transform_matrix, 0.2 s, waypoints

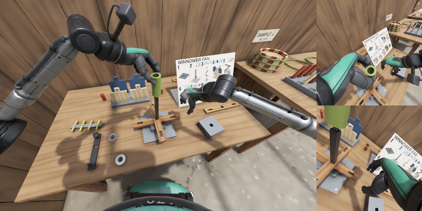R 468 -129 170, -1 6 -100, 97 23 1, 52, tips 15 13 124, 23 80 126, 7 80 126, -10 41 65, -22 39 59. L 457 17 339, -14 -53 -83, -96 27 -1, 28, tips 15 -24 124, 24 -67 125, 7 -68 125, -10 -43 56, -22 -42 51. Base. Head 1 42. Camera 134 1 560, 66 1 -75, 2 -100 0
right matrix: -0.234 0.972 -0.008 0.468 0.970 0.234 0.060 -0.129 0.060 0.006 -0.998 0.170; gripper: 0.052; thumb: 0.015 0.013 0.124; index: 0.023 0.080 0.126; middle: 0.007 0.080 0.126; ring: -0.010 0.041 0.065; little: -0.022 0.039 0.059
left matrix: -0.226 -0.964 -0.139 0.457 -0.803 0.265 -0.533 0.017 0.551 -0.009 -0.834 0.339; gripper: 0.028; thumb: 0.015 -0.024 0.124; index: 0.024 -0.067 0.125; middle: 0.007 -0.068 0.125; ring: -0.010 -0.043 0.056; little: -0.022 -0.042 0.051
base: 0.000 0.000 0.000
head: 0.015 0.736

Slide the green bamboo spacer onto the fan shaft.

right matrix: -0.234 0.972 -0.008 0.468 0.970 0.234 0.059 -0.128 0.060 0.006 -0.998 0.170; index: 0.024 0.080 0.126; middle: 0.006 0.080 0.126; little: -0.021 0.039 0.059
left matrix: -0.220 -0.964 -0.147 0.458 -0.791 0.265 -0.552 0.018 0.571 -0.005 -0.821 0.323; gripper: 0.013; thumb: 0.017 -0.049 0.116; index: 0.022 -0.054 0.121; middle: 0.006 -0.055 0.121; little: -0.021 -0.041 0.052
